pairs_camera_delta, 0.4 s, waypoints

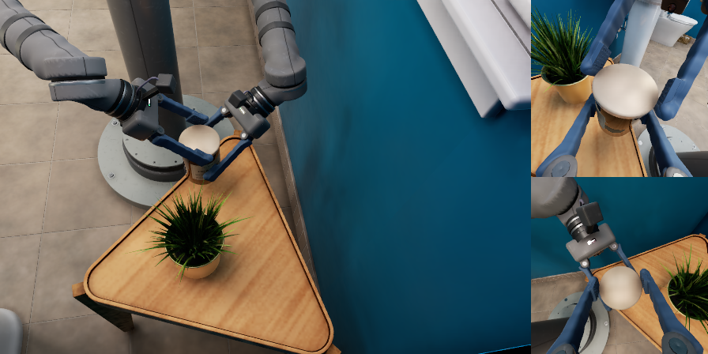R -130 -76 766, 62 29 72, 16 86 -48, 80. L -140 -39 827, -73 66 18, -57 -74 36, 79. Camera 1317, 9 -50 -86

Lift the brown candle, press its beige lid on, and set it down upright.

R: position x=-2 y=+5 z=+6 rotation rx=-0.5 ry=-0.4 rz=+0.2 grip=-10 | L: position x=-1 y=-2 z=-6 rotation rx=-0.7 ry=-0.1 rz=-0.1 grip=-10
